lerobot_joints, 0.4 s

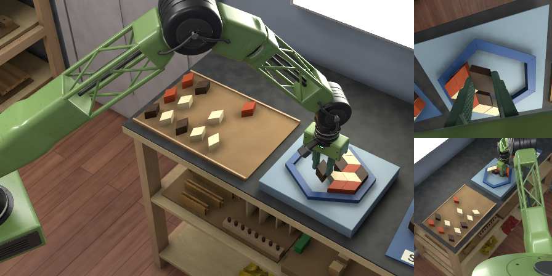R joints 17 52 87 0 41 -42, 929 -268 99, 0 0 -100, -42 91 0, 31. Torso joints 708. Base. Camera 121 -1264 1485, 30 64 -70, 89 -46 -4
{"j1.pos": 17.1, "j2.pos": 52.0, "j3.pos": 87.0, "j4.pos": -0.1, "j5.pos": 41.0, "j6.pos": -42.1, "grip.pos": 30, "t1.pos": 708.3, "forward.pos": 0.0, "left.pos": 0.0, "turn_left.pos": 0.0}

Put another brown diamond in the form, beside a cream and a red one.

{"j1.pos": 17.3, "j2.pos": 54.0, "j3.pos": 87.4, "j4.pos": 1.0, "j5.pos": 38.2, "j6.pos": -43.1, "grip.pos": 21, "t1.pos": 708.4, "forward.pos": -0.1, "left.pos": 0.2, "turn_left.pos": 0.0}
